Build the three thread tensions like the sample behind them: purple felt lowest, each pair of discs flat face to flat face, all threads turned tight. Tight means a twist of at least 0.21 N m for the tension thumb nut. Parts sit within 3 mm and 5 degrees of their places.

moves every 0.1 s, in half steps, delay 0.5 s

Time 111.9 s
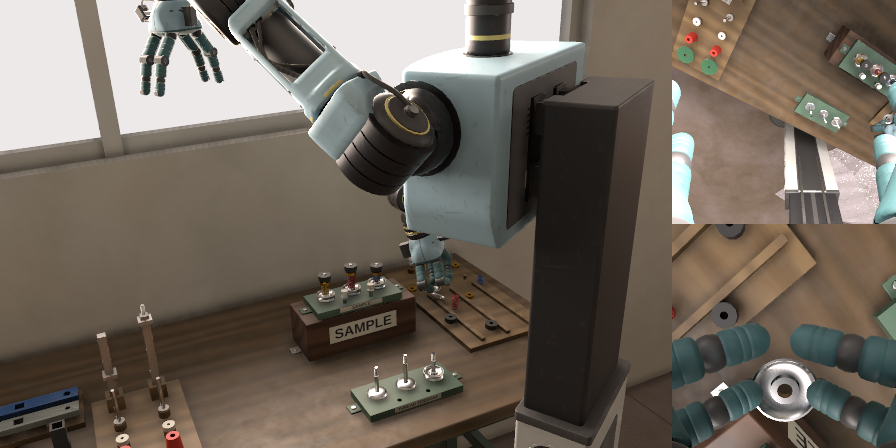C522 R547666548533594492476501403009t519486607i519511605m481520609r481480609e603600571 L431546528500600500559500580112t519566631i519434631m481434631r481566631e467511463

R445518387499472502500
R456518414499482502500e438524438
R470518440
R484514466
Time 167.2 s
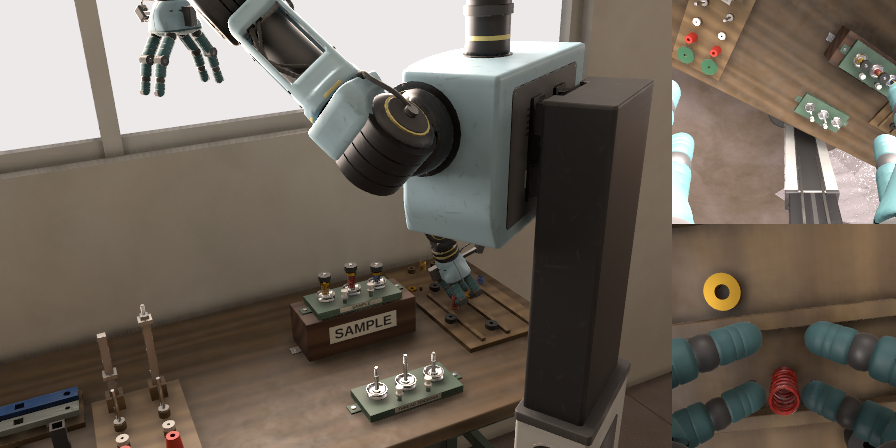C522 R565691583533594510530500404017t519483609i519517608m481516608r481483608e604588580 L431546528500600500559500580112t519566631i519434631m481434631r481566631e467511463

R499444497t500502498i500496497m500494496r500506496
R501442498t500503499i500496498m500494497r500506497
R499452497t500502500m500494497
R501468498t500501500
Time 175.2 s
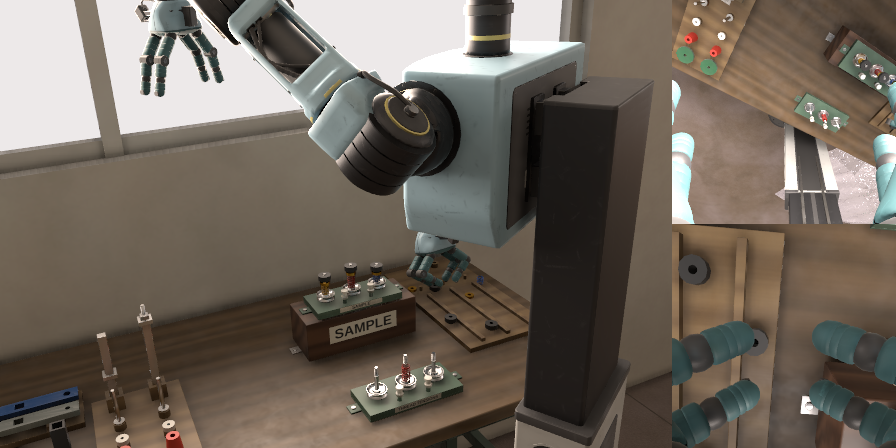C522 R550669561516594468409501458026t519478609i519521609m481522609r481479609e608581583 L431546528500600500559500580112t519566631i519434631m481434631r481566631e467511463

R489508627502596501500
R485510632502596501500
R485514636503594499500e477522502
R481518641503592499500
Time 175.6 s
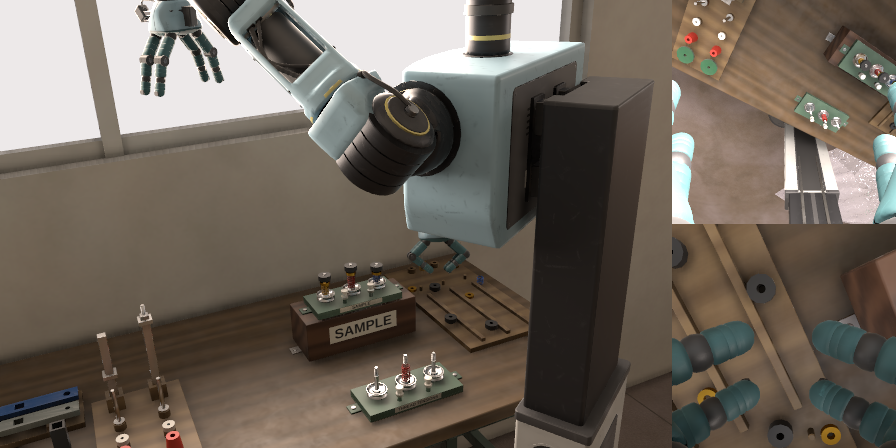C522 R549670578498594465400501508026t519478609i519521609m481522609r481479609e612575584 L431546528500600500559500580112t519566631i519434631m481434631r481566631e467511463

R481522641503588499500
R480530633503578499500
R481538619503568499500
R486540587503546499500
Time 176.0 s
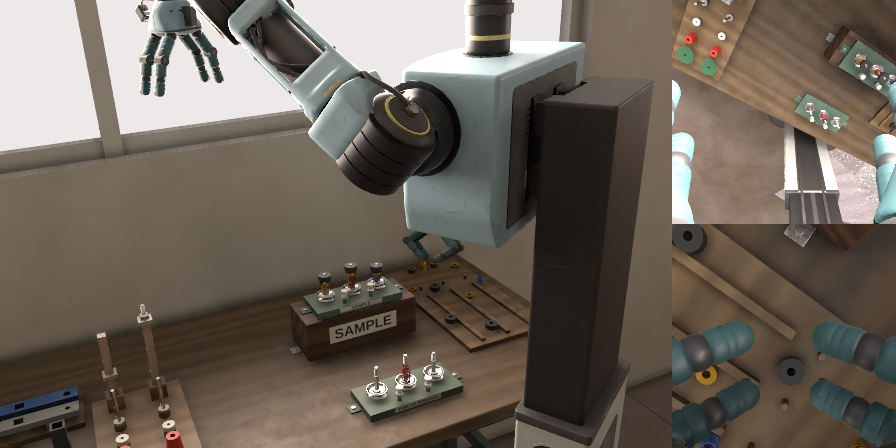C522 R547672597481594470418501557026t519478609i519521609m481522609r481479609e612575584 L431546528500600500559500580112t519566631i519434631m481434631r481566631e467511463

R489538553503528499500
R493526524
hold
R498506499
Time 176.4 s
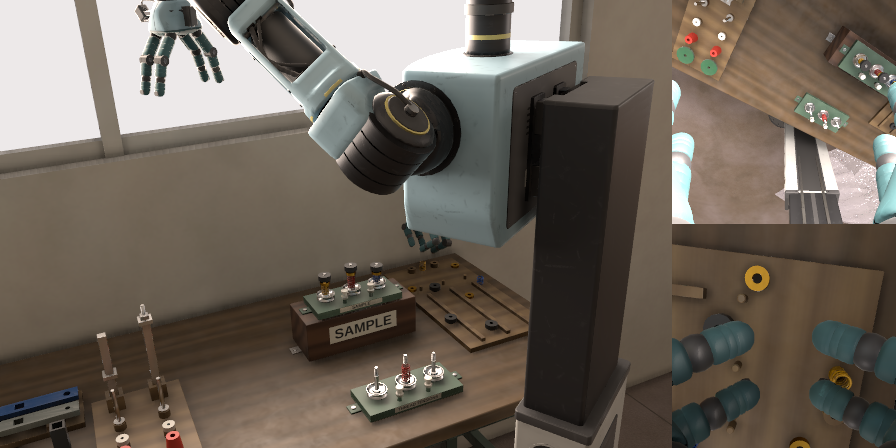C522 R544675620470594483453501588026t519478609i519521609m481522609r481479609e605581584 L431546528500600500559500580112t519566631i519434631m481434631r481566631e467511463

hold
hold
hold
hold
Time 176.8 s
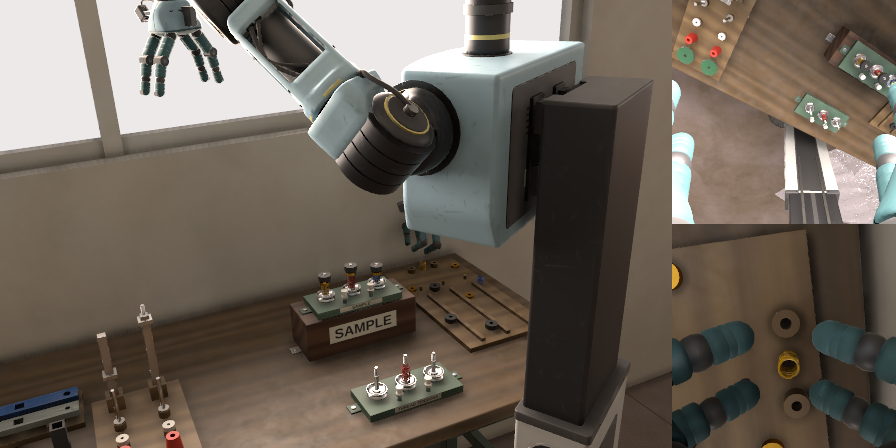C522 R542681632467594490473501596026t519478609i519521609m481522609r481479609e596588583 L431546528500600500559500580112t519566631i519434631m481434631r481566631e467511462

hold
R499496497
R498496496
hold
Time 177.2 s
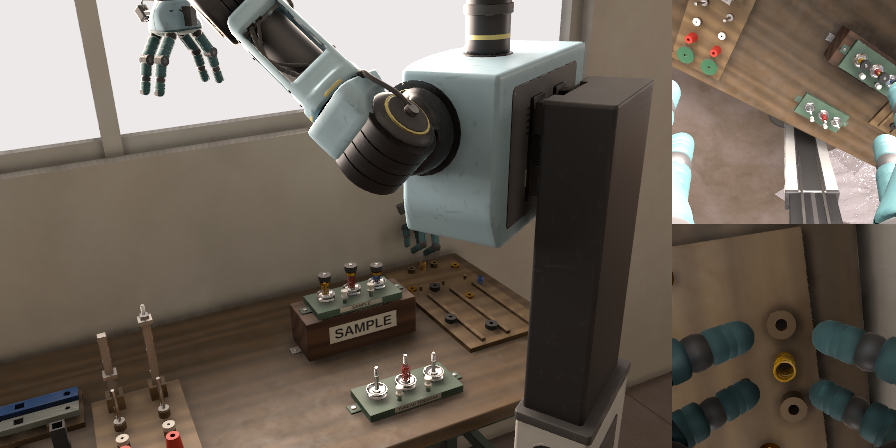C522 R542682632467594490473500596026t519478609i519521609m481522609r481479609e595589583 L431546528500600500559500580112t519566631i519434631m481434631r481566631e467511462

hold
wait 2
R502510497500494500500
R502526497500490500500
R502544497500486500500
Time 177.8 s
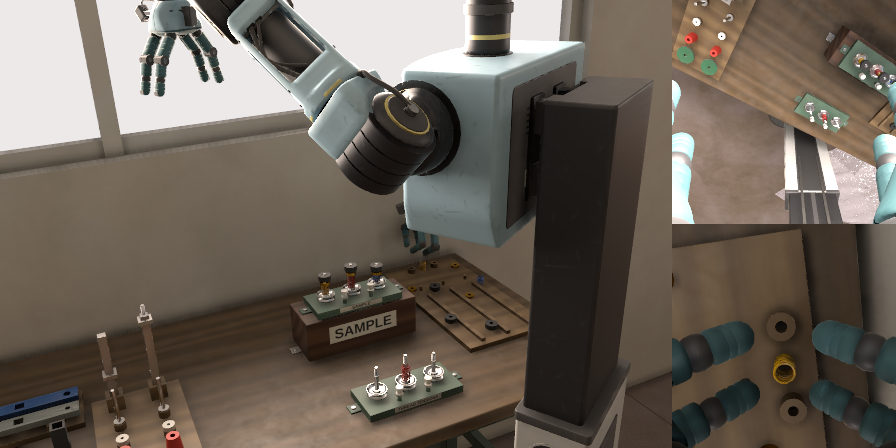C522 R541682632467594490473500596026t519478609i519521609m481522609r481479609e595589583 L431546528500600500559500580112t519566631i519434631m481434631r481566631e467511462

R502554494500486500500
R501550496
R501540491
R501524491501496498500
R502510494503496499500t500505500i500495500m500494500r500505500
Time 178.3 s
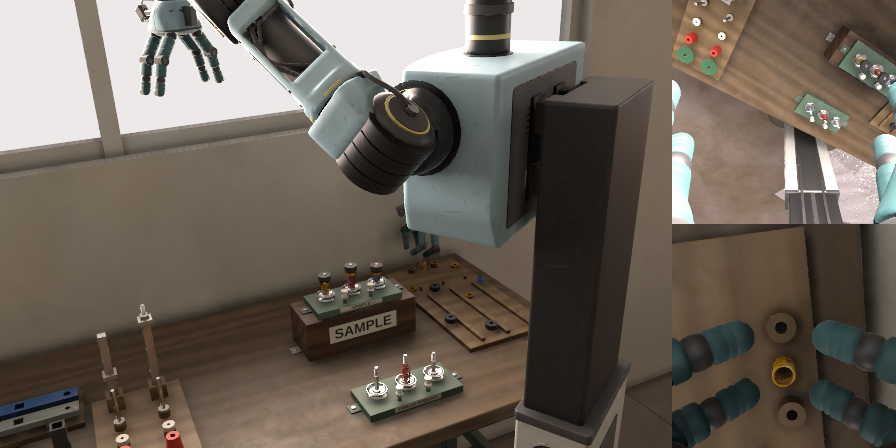C522 R541684632467594489470500595026t519478609i519521609m481522609r481479609e593590583 L431546528500600500559500580112t519566631i519434631m481434631r481566631e467511462

R502502494503496499500m500490500
R502498497501496498500t500505500i500495500m500495500r500505500
R501496496500496500500t500505500i500495500m500495500r500505500e486498500
R501496496500496500500t500505500i500495500m500497500r500505500e483498501
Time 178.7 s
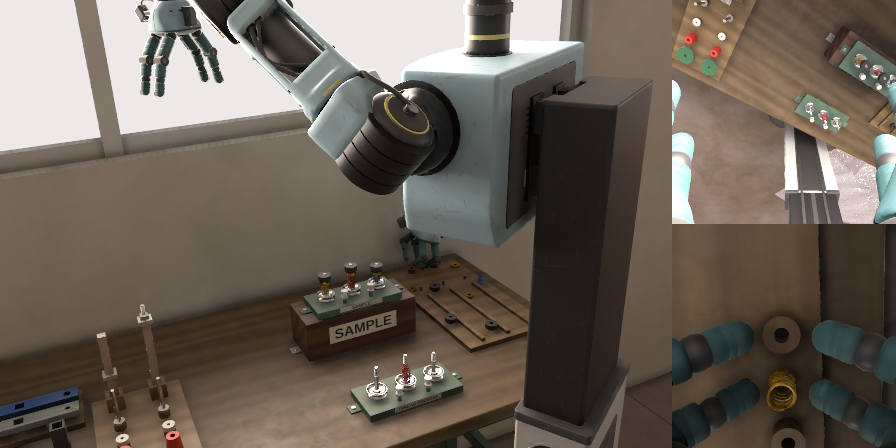C522 R541692632467594487465501594026t519478609i519521609m481522609r481479609e580595580 L431546528500600500559500580112t519566631i519434631m481434631r481566631e467511462

R502496494500496500500t500500499i500499499m500499499r500501499e488498500
R501494496500496500500t500500498i500498498m500497497r500503497
R499486497t500501498i500497497m500494496r500505496e519498503
R502474497t500503498i500496497m500494496r500506496e561494509
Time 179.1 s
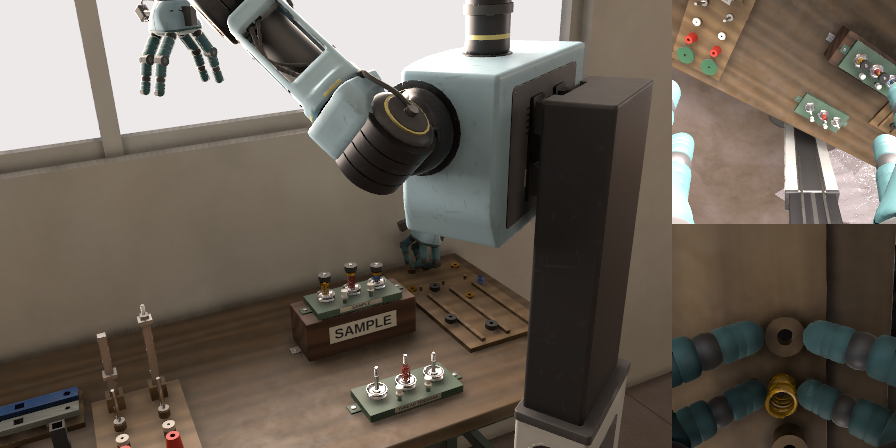C522 R542693632468594487463500593017t519484609i519516609m481515609r481483609e576595580 L431546528500600500559500580112t519566631i519434631m481434631r481566631e467511462

R502456497t500503499i500496498m500493497r500506497
R503440495
R503440492m500494497
R501448491
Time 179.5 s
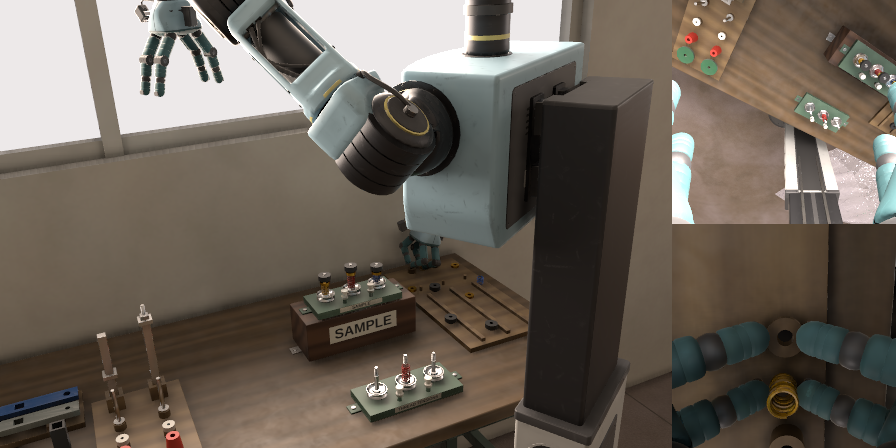C522 R541693632468594486461500592011t519486608i519513608m481514609r481485609e573595580 L431546528500600500559500580112t519566631i519434631m481434631r481566631e467511463

R500466493
hold
hold
hold
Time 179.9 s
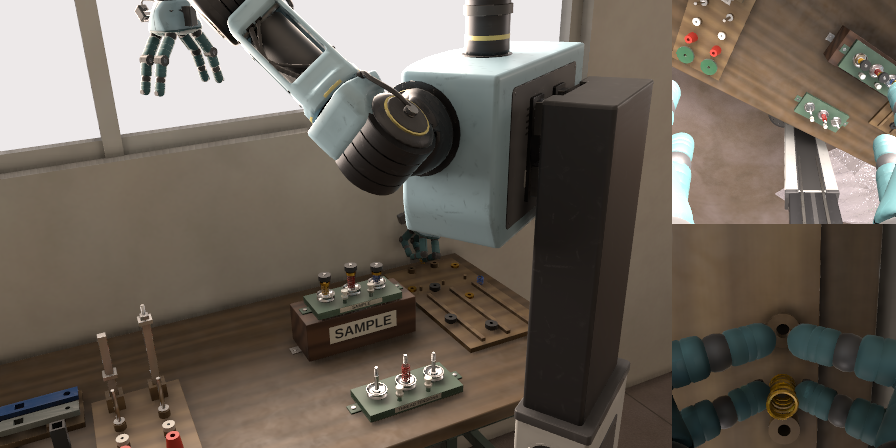C522 R542687632469594487461500592004t519489607i519509606m481513609r481485608e585593582 L431546528500600500559500580112t519566631i519434631m481434631r481566631e467511463

hold
R504484491
R506470480
R510458452
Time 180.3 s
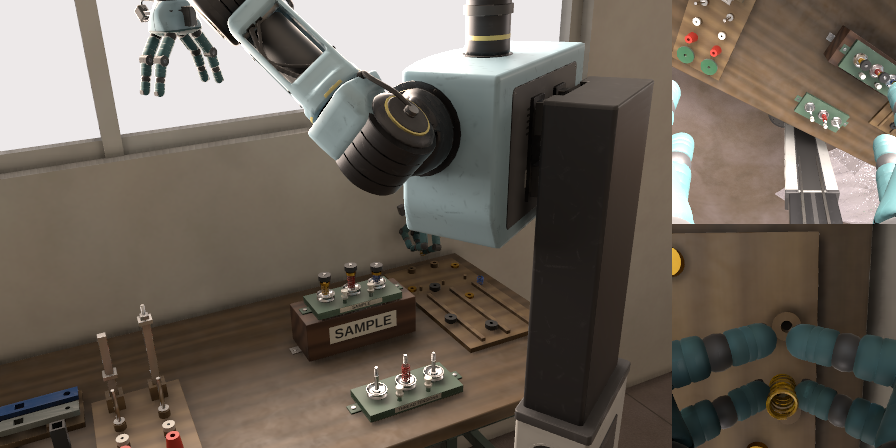C522 R542682632469594486460500592004t519489607i519509605m481513609r481485608e592590583 L431546528500600500559500581112t519566631i519434631m481434631r481566631e467511463

R516456422500498500500
R519458391500496500500
R519464369500494500500
R518472356497492501500
R514480351497492501500
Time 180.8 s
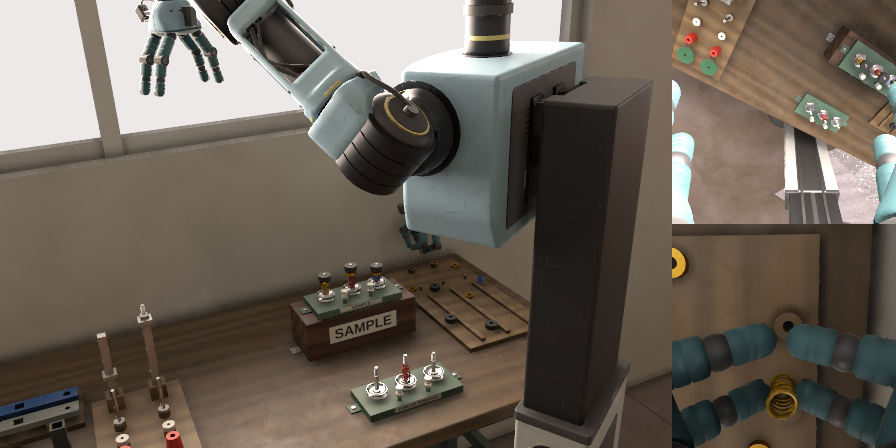C522 R542681631468594486461500592004t519489607i519509605m481513609r481485608e595588583 L431546528500600500559500580112t519566631i519434631m481434631r481566631e467511463

R511484349497492501500
R506488349497492501500
R501490350497490501500
R495492348497490501500
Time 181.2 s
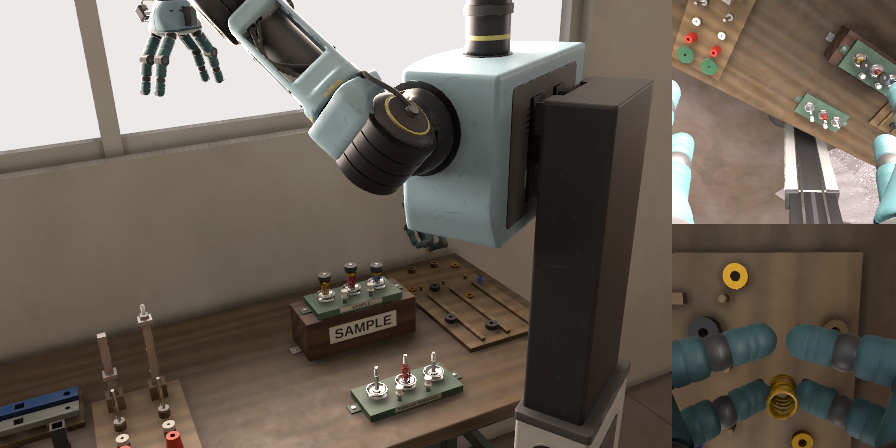C522 R544674618469594487459499591004t519489607i519509605m481513609r481485608e609579584 L431546528500600500559500580112t519566631i519434631m481434631r481566631e467511463

R488492351497490501500
R481494351497490501500
R474494354497490501500
R469494355497490501500
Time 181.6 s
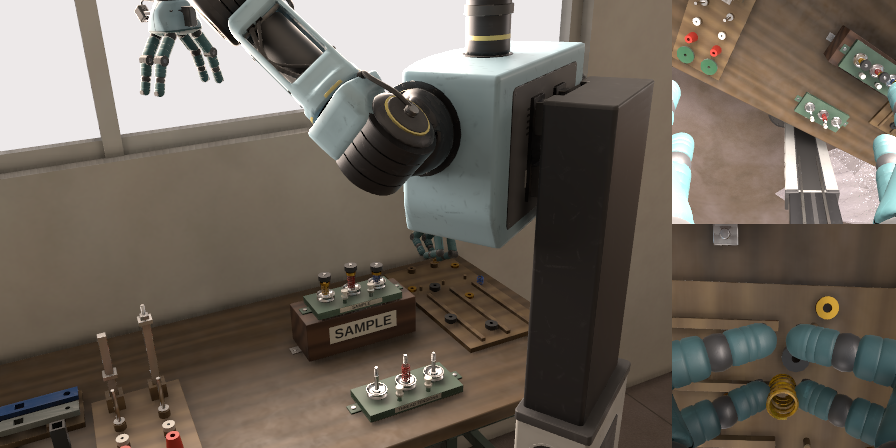C522 R546672596470594486456499590004t519489607i519509605m481513609r481485608e616568583 L431546528500600500559500580112t519566631i519434631m481434631r481566631e467511463

R462494358497492501500e484568485
R454494359500492500500
R446494364500492500500
R439494367500490500500
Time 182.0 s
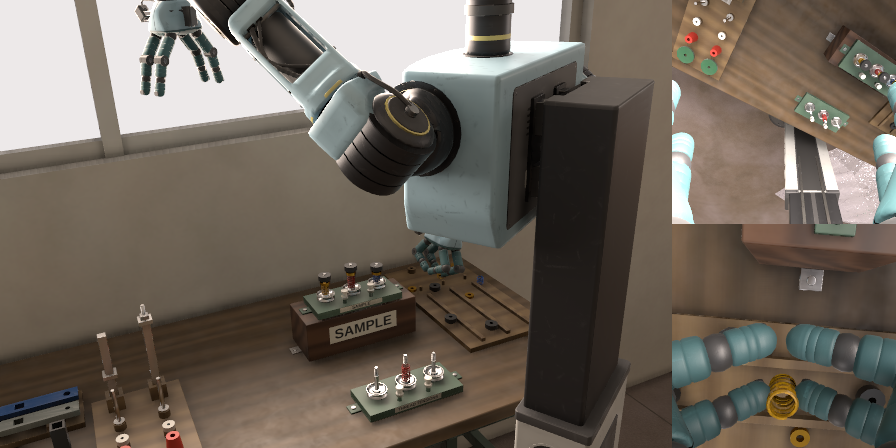C522 R545671573471594484451500587004t519489607i519509605m481513609r481485608e617568583 L431546528500600500559500580112t519566631i519434631m481434631r481566631e467511463

R434494371500490500500
R429496372499490502500
R425496374500492500500
R419498375500492500500
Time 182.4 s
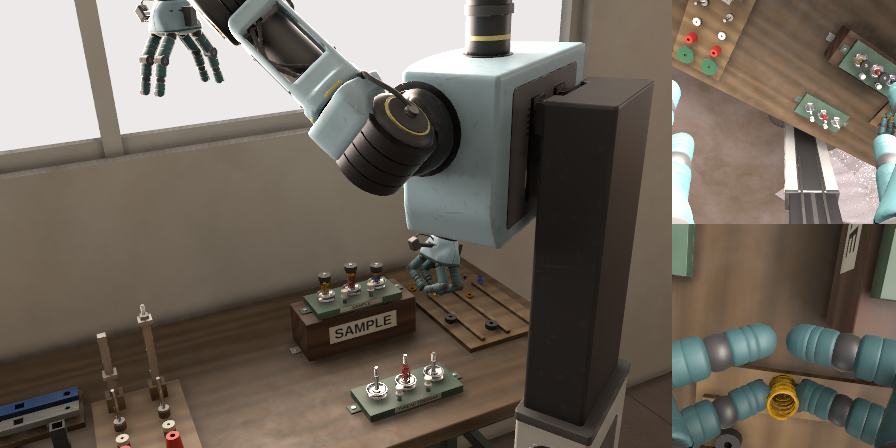C522 R539671551472594481447501585004t519489607i519509605m481513609r481485608e616577580 L431546528500600500559500580112t519566631i519434631m481434631r481566631e467511463

R417498378500494500500
R415498382499494502500e402578426
R417500390499494502500
R421504402499494502500
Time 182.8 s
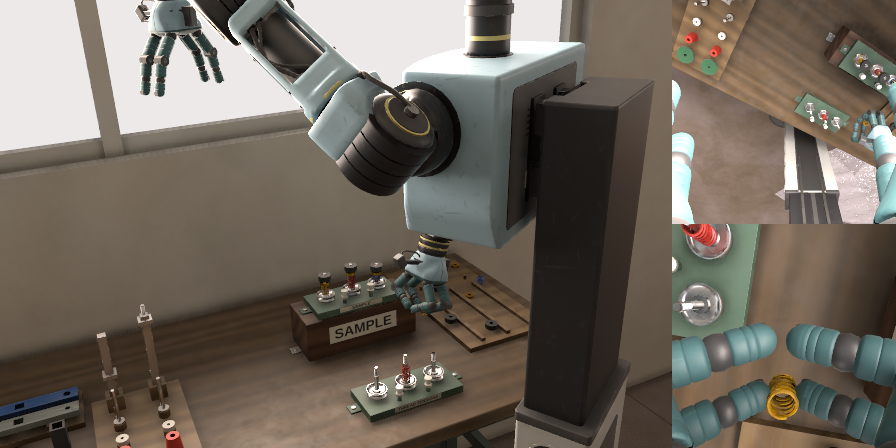C522 R530670531473594480443501582004t519489607i519509605m481513609r481485608e609594574 L431546528500600500559500580112t519566631i519434631m481434631r481566631e467511463

R437508425
R456510447500498500500
R475506469
hold
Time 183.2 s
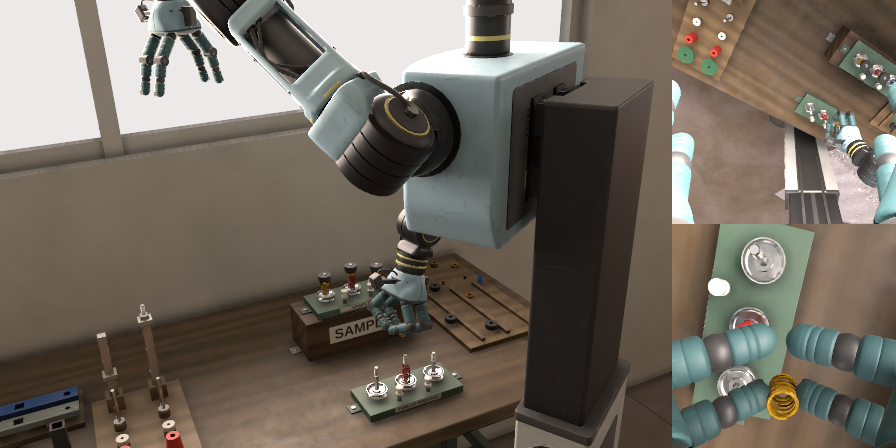C522 R517670512474594479440502580004t519489607i519509605m481513609r481485608e596610562 L431546528500600500559500580112t519566631i519434631m481434631r481566631e467511463

hold
R501500498
hold
hold
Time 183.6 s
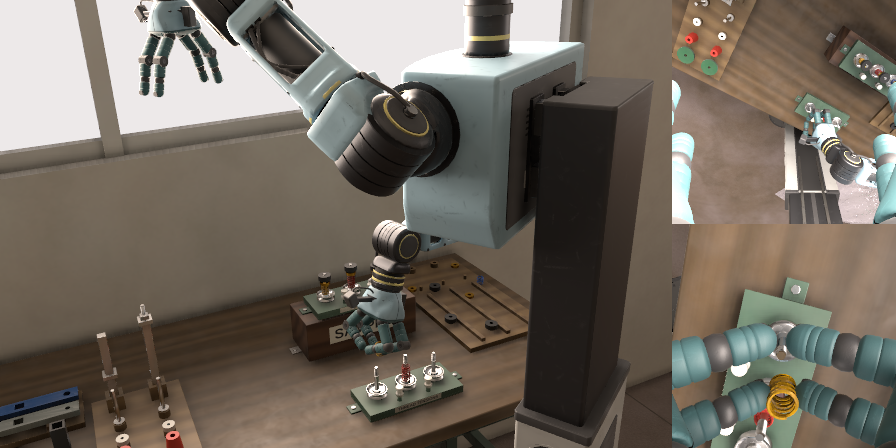C522 R506672499475594478438502578004t519489607i519509605m481513609r481485608e584616553 L431546527500600500559500580112t519566631i519434631m481434631r481566631e467511463

hold
hold
R503502502
hold
hold
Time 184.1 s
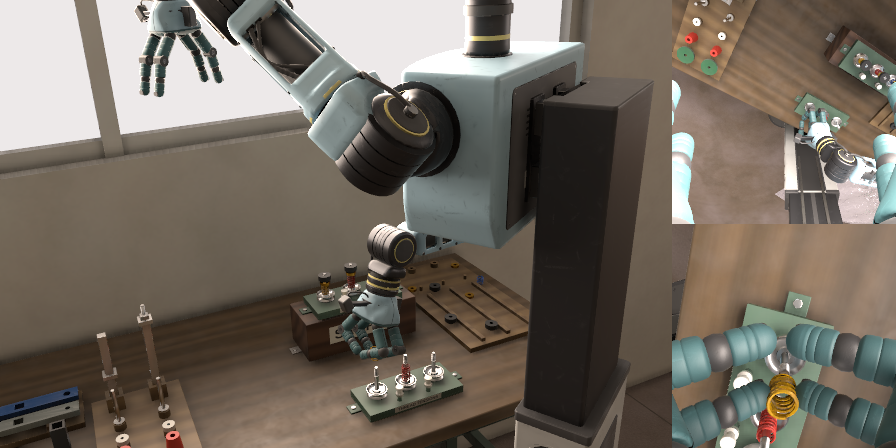C522 R504672497475594478438502578004t519489607i519509605m481513609r481485608e582617551 L431546527500600500559500580112t519566631i519434631m481434631r481566631e467511463

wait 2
R499510497
R499520497
R501526496
R499526497
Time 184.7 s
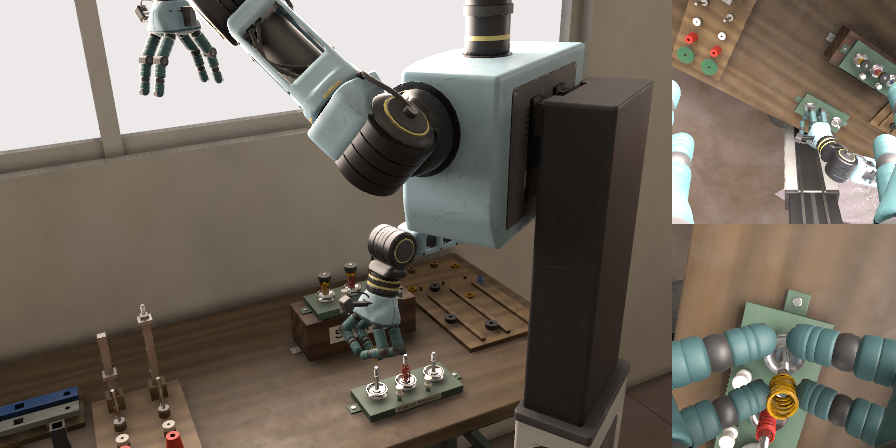C522 R504672498475594478438502578004t519489607i519509605m481513609r481485608e582617551 L431546528500600500559500580112t519566631i519434631m481434631r481566631e467511463

R501532498
R501538498
R503550499
R503556499
R503552499
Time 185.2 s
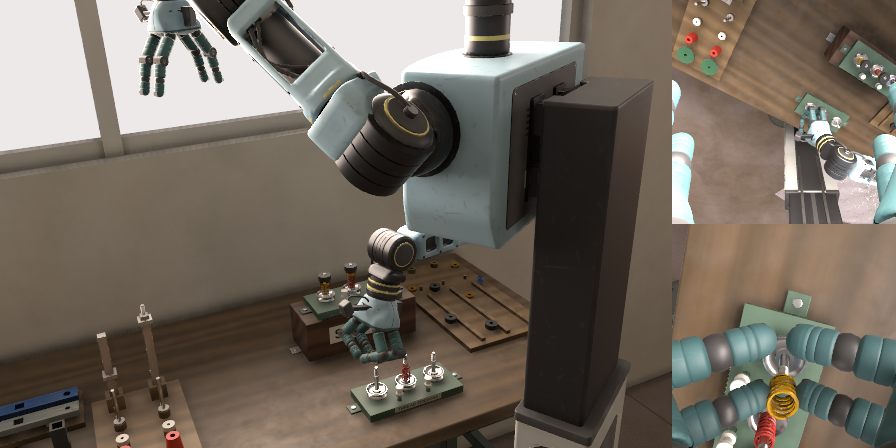C522 R504675497475594478438502578004t519489607i519509605m481513609r481485608e582617551 L431546527500600500559500580112t519566631i519434631m481434631r481566631e467511463

R501540498
R501524498t500497501i500503501m500498498r500503498
Rt500493502i500508503m500504500r500497500
Rt500490502i500512503m500508500r500493500
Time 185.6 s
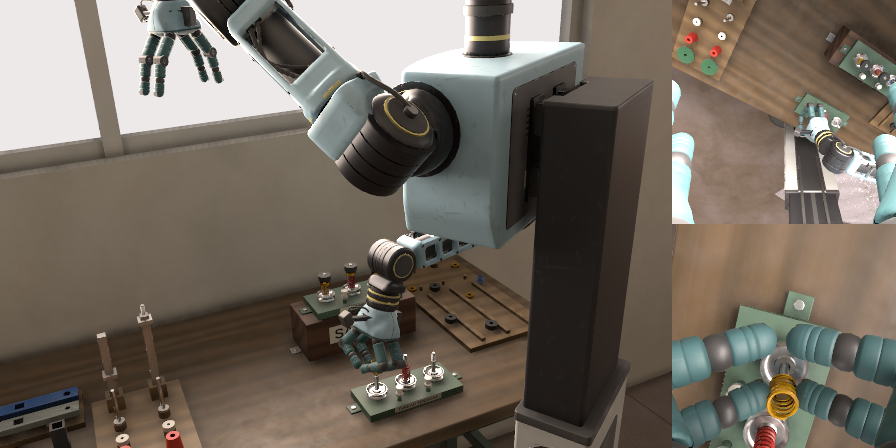C522 R504681497475594478438502578004t519489607i519509605m481513609r481485608e582618549 L431546527500600500559500580112t519566631i519434631m481434631r481566631e467511463

Ri500510503m500508501r500493501
hold
Rm500503500
Rr500499500
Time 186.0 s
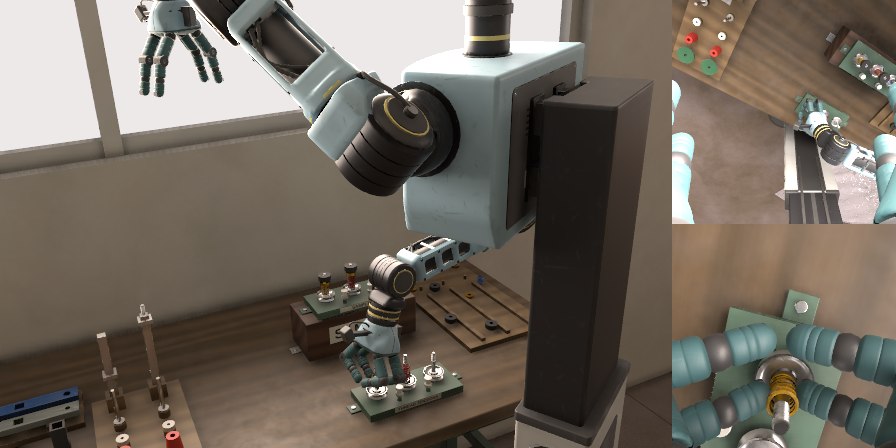C522 R504688497475594478438502578004t519489607i519509606m481513609r481485608e582618548 L431546527500600500559500580112t519566631i519434631m481434631r481566631e467511463

R503500499i500501500
hold
hold
R503482499e495496511
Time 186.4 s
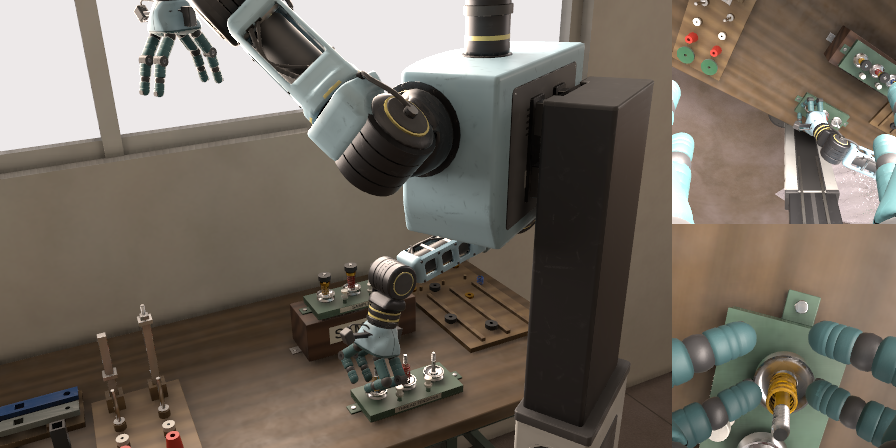C522 R504688497475594478438502578025t519479609i519520609m481520609r481479609e582618547 L431546527500600500559500580112t519566631i519434631m481434631r481566631e467511463

R503462502
R513436513
R528420530
R550418555
R572428576
R588446596499500502500
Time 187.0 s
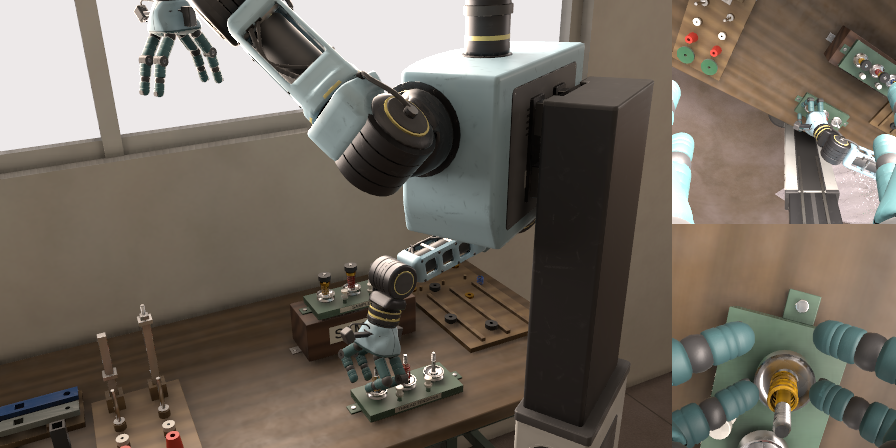C522 R504687497474594478438502578027t519479609i519521609m481522609r481478609e582618548 L431546527500600500559500580112t519566631i519434631m481434631r481566631e467511463

R596462606
R597478614e598402588
R596486616499500502500e591388584
R597494619e583376578
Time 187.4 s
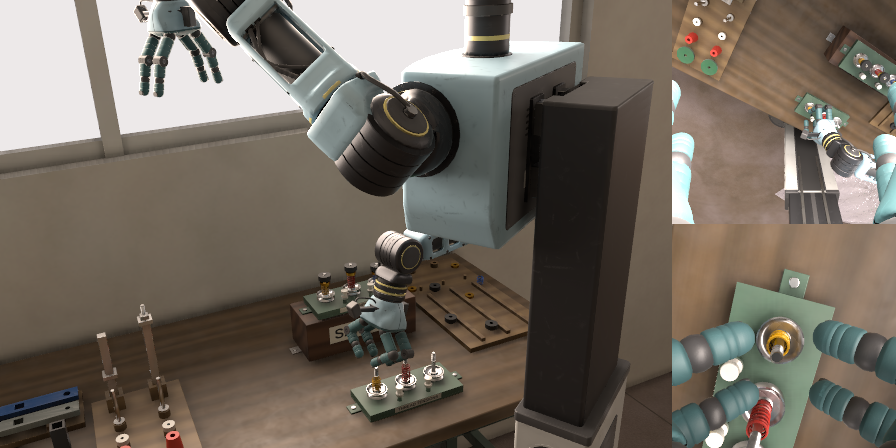C522 R509676502474594478438502578027t519479609i519521609m481522609r481478609e586616554 L431546527500600500559500580112t519566631i519434631m481434631r481566631e467511463

R594498619499500502500
R592502623498500503500
R589504623
R586504624499500504500
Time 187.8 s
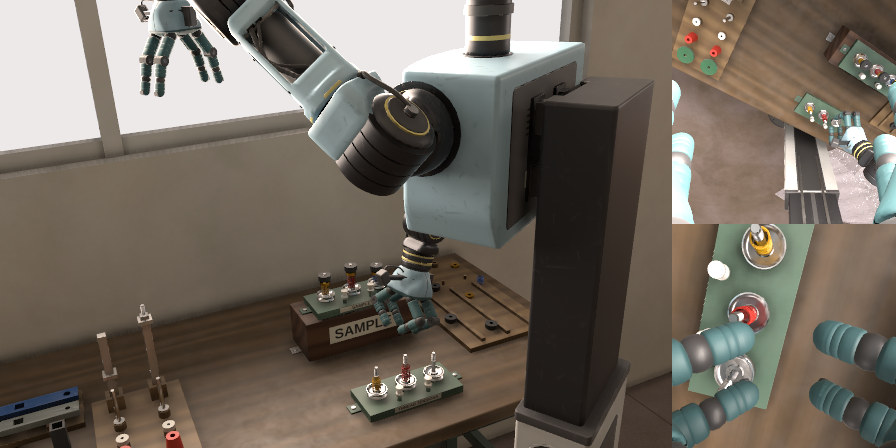C522 R523670519473594477438501578027t519479609i519521609m481522609r481478609e601605566 L431546528500600500559500580112t519566631i519434631m481434631r481566631e467511463

R585504625
R581506628501500503500
R579506631501500503500
R575508633499500504500
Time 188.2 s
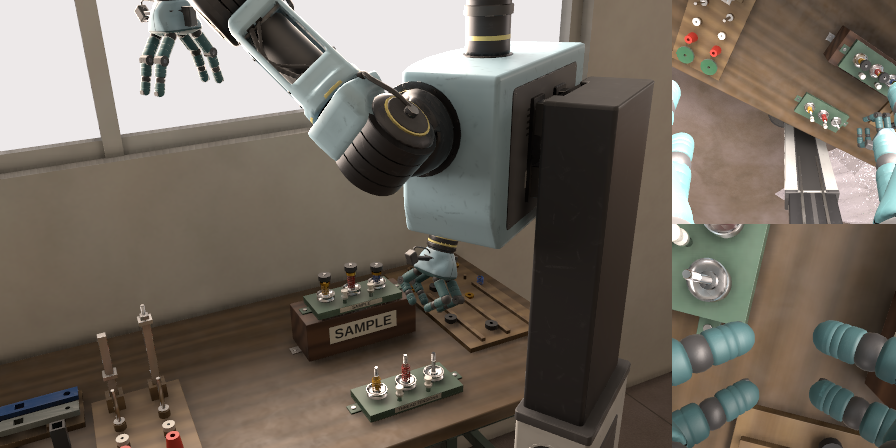C522 R538670537472593476438502578027t519479609i519521609m481522609r481478609e613586578 L431546528500600500559500580112t519566631i519434631m481434631r481566631e467511463

R574508635
R571510635499502504500
R570510634
R565514634
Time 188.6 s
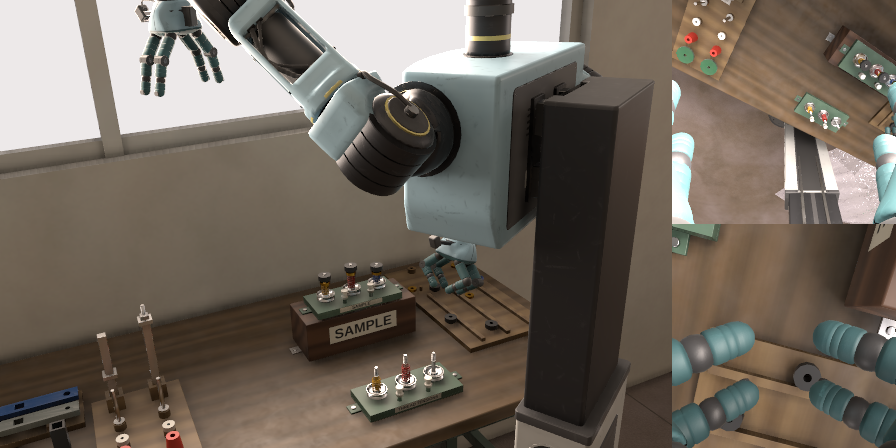C522 R551671557471592475437501578027t519479609i519521609m481522609r481478609e618567582 L431546528500600500559500580112t519566631i519434631m481434631r481566631e467511463

R563518630499500504500
R556528623
R550534610
R537538579501500503500
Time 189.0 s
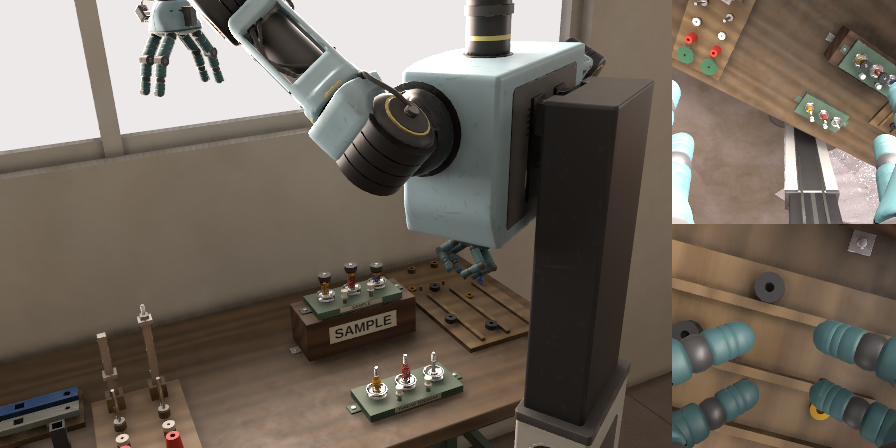C522 R562673578469592474438501578027t519479609i519521609m481522609r481478609e619558583 L431546528500600500559500580112t519566631i519434631m481434631r481566631e467511463

R525536550
R512528522
hold
hold
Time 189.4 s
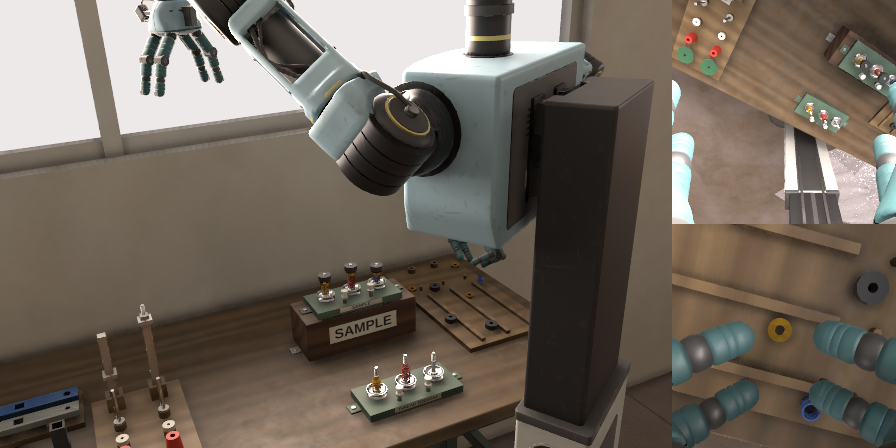C522 R572676599468591473438501578027t519479609i519521609m481522609r481478609e619561583 L431546528500600500559500580112t519566631i519434631m481434631r481566631e467511463

R501500498
hold
hold
hold
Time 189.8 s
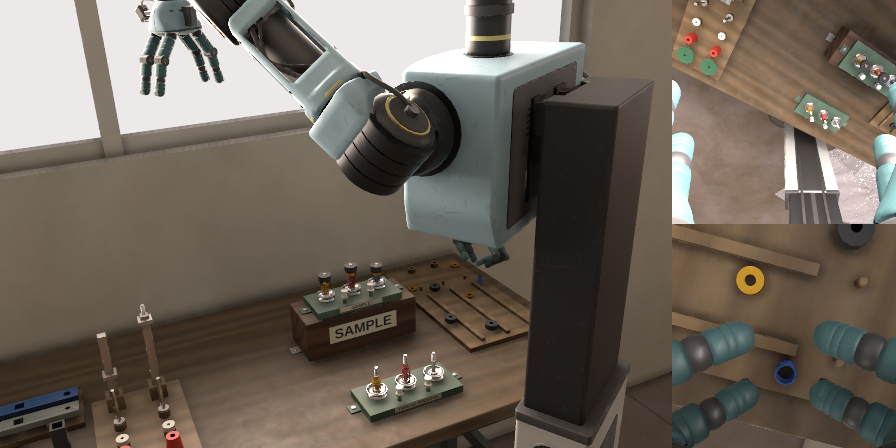C522 R576682607467590473438500578027t519479609i519521609m481522609r481478609e617569583 L431546528500600500559500580112t519566631i519434631m481434631r481566631e467511463

hold
R501496496
hold
hold
R499498497
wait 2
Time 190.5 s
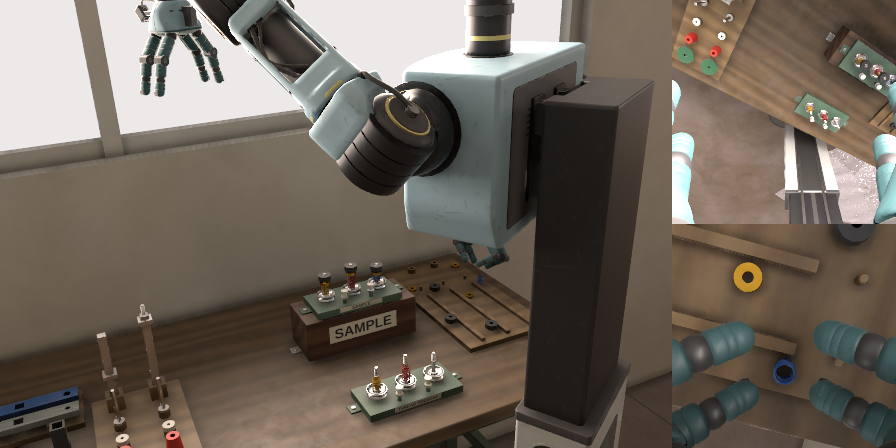C522 R576682607467591474438500578027t519479609i519521609m481522609r481478609e617570582 L431546528500600500559500580112t519566631i519434631m481434631r481566631e467511463

R499512497500498500500
R499528497500496500500
R501546496500492500500
R499556494500492500500
R501552496
R501540496
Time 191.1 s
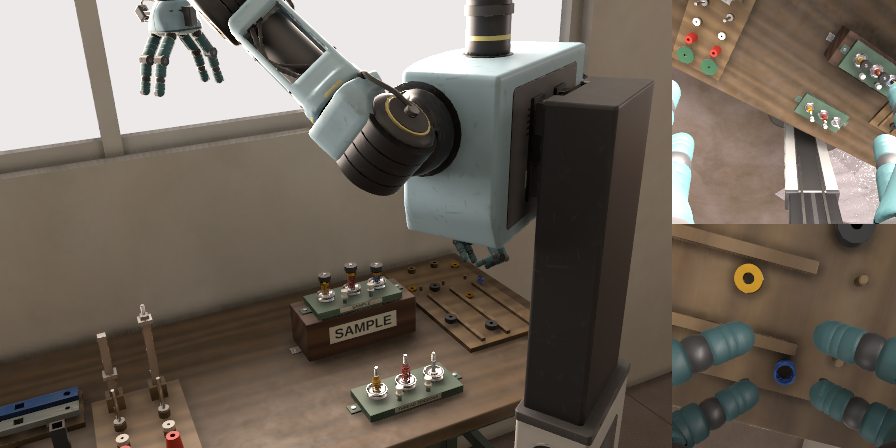C522 R576682607467591474438500578027t519479609i519521609m481522609r481478609e617570582 L431546528500600500559500580112t519566631i519434631m481434631r481566631e467511463

R499524497
R499512497503502499500t500506500i500495500m500494500r500506500
R499504497503504499500t500510500m500490500r500510500
Rt500505500i500495500m500495500r500505500
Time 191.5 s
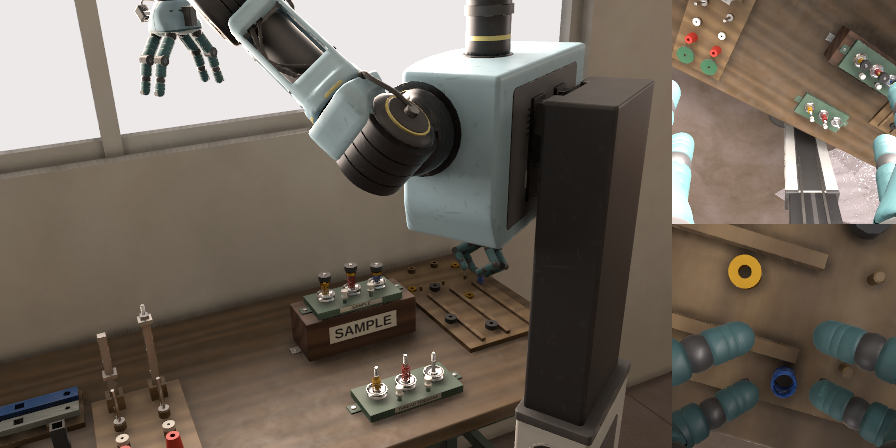C522 R576689607468590472435500576027t519479609i519521609m481522609r481478609e615577581 L431546528500600500559500580112t519566631i519434631m481434631r481566631e467511463

R500498500500504500500t500505500i500495500m500495500r500505500
R501498498500504500500i500495500m500501500r500500499
R501498498500506500500t500500501i500499500m500499500r500501499
R501496498t500500499i500499498m500497498r500503498
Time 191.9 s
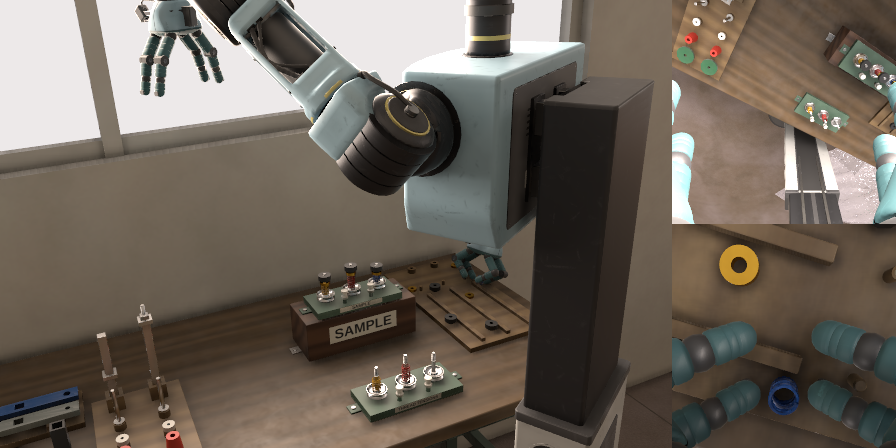C522 R576693607468590472435500576022t519481609i519520609m481519609r481480609e612582580 L431546528500600500559500580112t519566631i519434631m481434631r481566631e467511463

R501488498t500502498i500497497m500494497r500506497
R499476497t500503497i500495496m500493496r500507496
R499456497
R501442498i500498499
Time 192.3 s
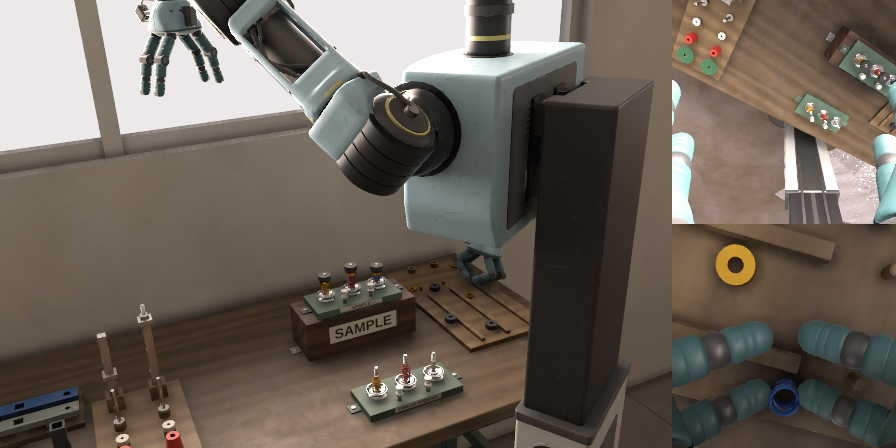C522 R576693607467591473436500577010t519488609i519514609m481515609r481485609e613582580 L431546528500600500559500580112t519566631i519434631m481434631r481566631e467511463

R499442497
R501450496
R501468496
hold
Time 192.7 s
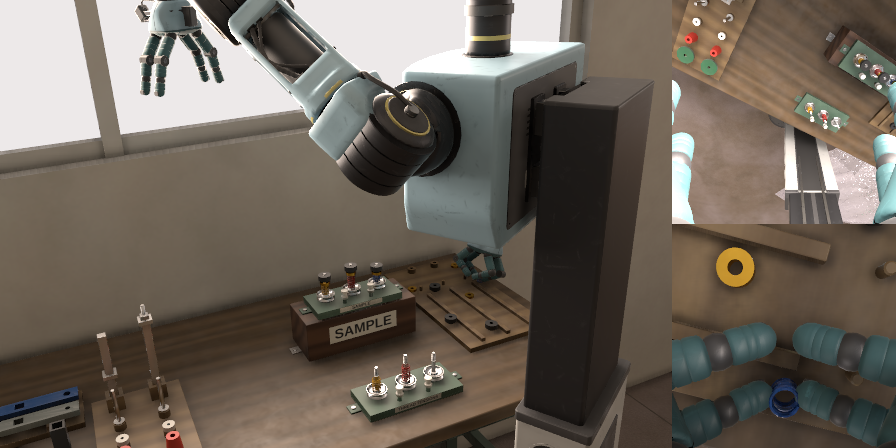C522 R576692607467591474438500578006t519489607i519511606m481514609r481486609e613581580 L431546528500600500559500580112t519566631i519434631m481434631r481566631e467511463

hold
hold
hold
R498482492
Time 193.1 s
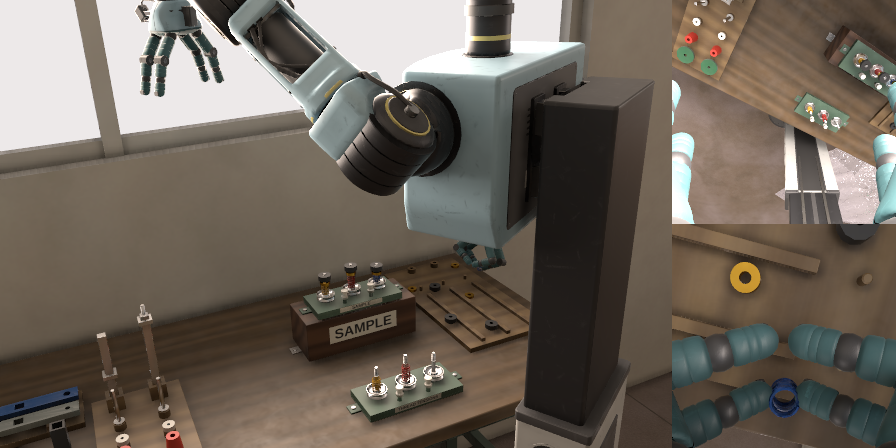C522 R576683607467591474438500578004t519490606i519510606m481514609r481486609e616572582 L431546528500600500559500580112t519566631i519434631m481434631r481566631e467511463

R493466481
R480454454
R468450421500496500500
R456458392500494500500
R448466372500492500500
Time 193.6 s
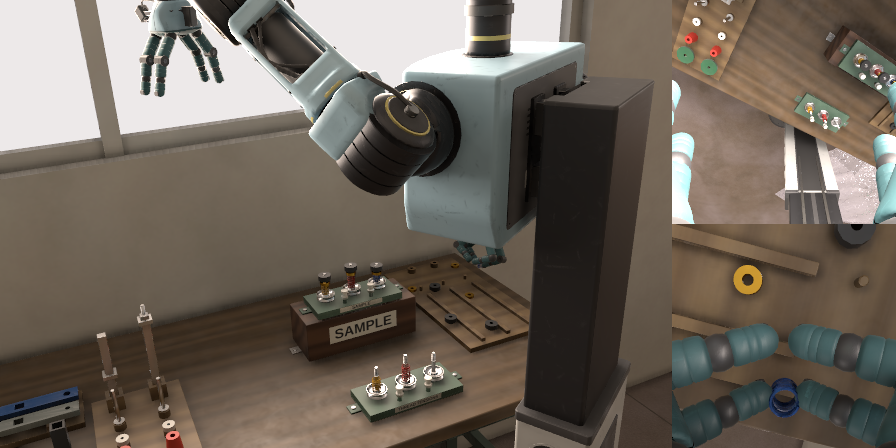C522 R576682607467591474438500578004t519490606i519510606m481514609r481486609e617570582 L431546528500600500559500580112t519566631i519434631m481434631r481566631e467511463

R443476362500490500500
R440482358500488500500
R439488357500488500500
R440492355500488500500
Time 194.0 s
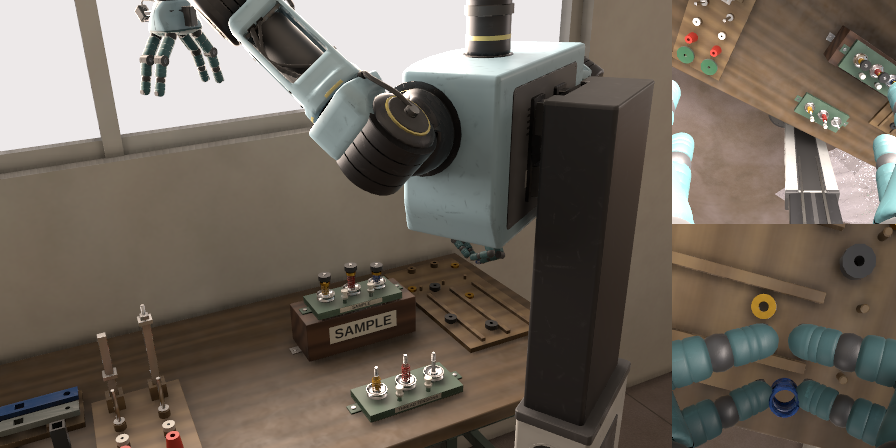C522 R572676600467591474437500578004t519490606i519510606m481514609r481486609e619563583 L431546528500600500559500580112t519566631i519434631m481434631r481566631e467511463

R438494354500488500500
R440494355500486500500
R439494357500486500500
R439496357502488501500e487584487
